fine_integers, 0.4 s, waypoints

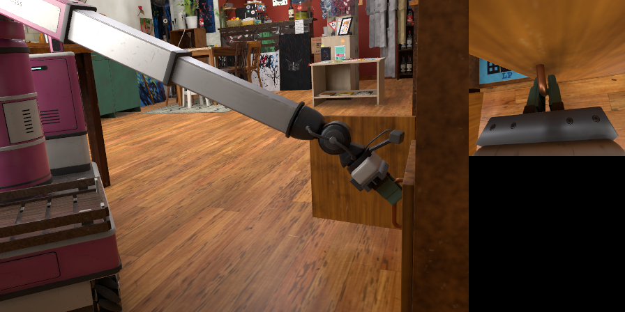R 724 856 311, 50 50 -71, 71 -70 0, 10. Camera 1454 219 642, -92 33 -23, 36 93 -8
72369,85569,31060,-24515,-10240,-10199,965

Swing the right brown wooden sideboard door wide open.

71474,84244,31099,-24117,-10825,-10024,0
